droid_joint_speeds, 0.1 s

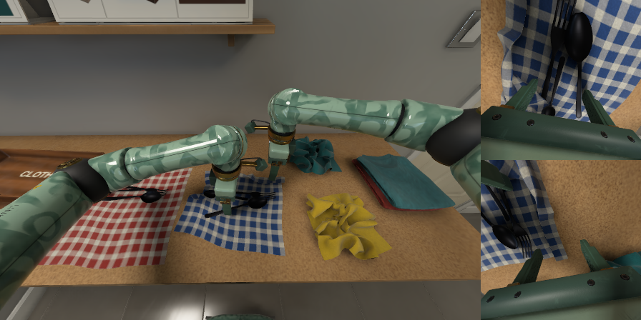R joints 104 27 -95 92 122 -101 15, 540 -104 876, 0 2 -100, 99 -15 0, 70. L joints 82 18 -77 105 116 -126 33, 450 32 842, 1 0 -100, -100 8 -1, 82. Torso joints 230. Base. Head 0 46. Camera 195 0 1265, 70 0 -72, 0 -100 0

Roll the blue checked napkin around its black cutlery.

[0.00, 0.00, 0.00, -0.01, 0.00, 0.00, -0.01, 0.36, -0.04, 0.00, 0.00, -0.02, -0.05, 0.02, -0.04, 0.25, 0.000, 0.000, 0.000, 0.00, 0.00, 0.00]
